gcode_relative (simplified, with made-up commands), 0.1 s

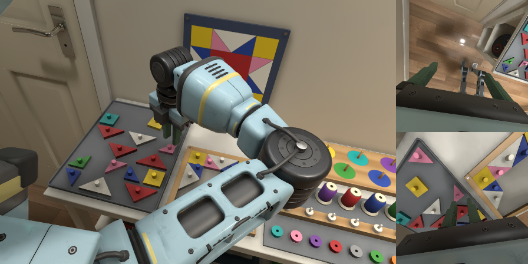R 509 -274 73, -1 1 -100, -55 -83 -1, 23. L 422 223 241, 0 0 -100, 0 -100 0, 110. Camera 29 -382 579, 71 6 -70, 14 -99 6

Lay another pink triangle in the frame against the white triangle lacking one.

T1 G91 G1 X2.2 Y2.2 Z-2.0 A-0.1 B0.2 C0.8 S23.5
